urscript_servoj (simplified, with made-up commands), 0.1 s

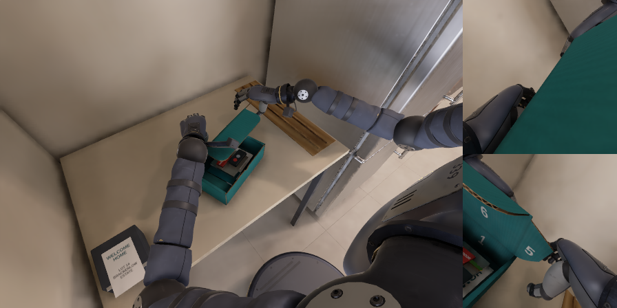R joints 23 26 -29 89 47 -34 -13, 627 -122 919, 37 28 -89, 75 48 46, 58, tips 15 10 124, 21 83 126, 4 84 125, -13 84 122, -28 86 109. L joints 30 27 -45 92 20 -36 22, 620 66 922, 37 -21 -90, -80 42 -43, 58, tips 14 -11 124, 21 -83 125, 4 -84 125, -12 -84 121, -27 -86 109. Torso joints 788. Base. Camera 145 273 1474, 51 -34 -79, -58 -81 -2
right: servoj([0.4027, 0.4524, -0.5079, 1.5512, 0.8181, -0.5967, -0.2307])
right: rq_move(101)
right: set_thumb([0.015, 0.010, 0.124])
right: set_index([0.021, 0.083, 0.126])
right: set_middle([0.004, 0.084, 0.125])
right: set_ring([-0.013, 0.084, 0.122])
right: set_little([-0.028, 0.086, 0.109])
left: servoj([0.5203, 0.4656, -0.7892, 1.6128, 0.3546, -0.6263, 0.3910])
left: rq_move(102)
left: set_thumb([0.014, -0.011, 0.124])
left: set_index([0.021, -0.083, 0.125])
left: set_middle([0.004, -0.084, 0.125])
left: set_ring([-0.012, -0.084, 0.121])
left: set_little([-0.027, -0.086, 0.109])
set_torso([0.788])
set_base([0.000, 0.000, 0.0000])

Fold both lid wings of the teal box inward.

right: servoj([0.3876, 0.4617, -0.5093, 1.5511, 0.8404, -0.5678, -0.2470])
right: rq_move(100)
left: servoj([0.4817, 0.4647, -0.7787, 1.6038, 0.3290, -0.5449, 0.3884])
left: rq_move(100)
left: set_thumb([0.015, -0.010, 0.124])
left: set_ring([-0.013, -0.083, 0.122])
set_base([0.000, 0.000, 0.0009])
